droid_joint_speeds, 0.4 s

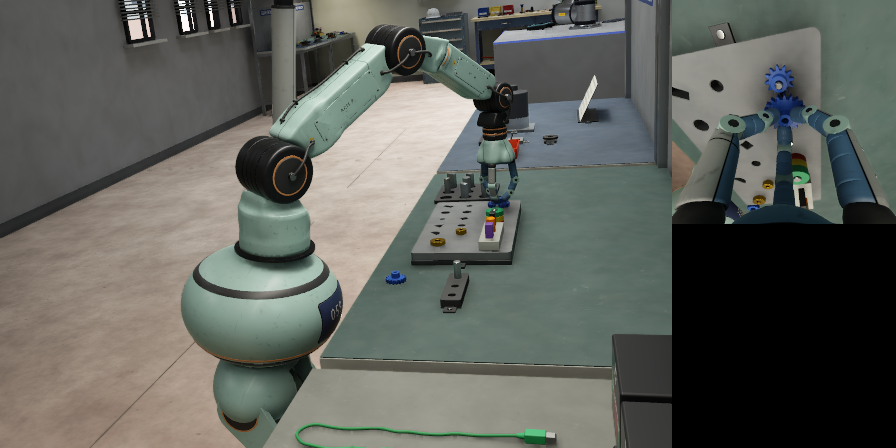R joints -52 49 69 -7 58 96, 372 492 44, 0 -1 -100, 76 -65 1, 13, tips 0 -13 147, 14 8 147, -12 7 146. Torso joints 282. Base. Camera 515 -1375 572, -28 92 -29, 96 26 -11

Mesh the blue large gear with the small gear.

[0.00, 0.03, 0.02, 0.00, -0.05, 0.00, 1.00, 0.000, 0.002, -0.001, 0.001, 0.001, -0.001, 0.000, 0.000, 0.000, 0.000, 0.000, 0.000, 0.000]
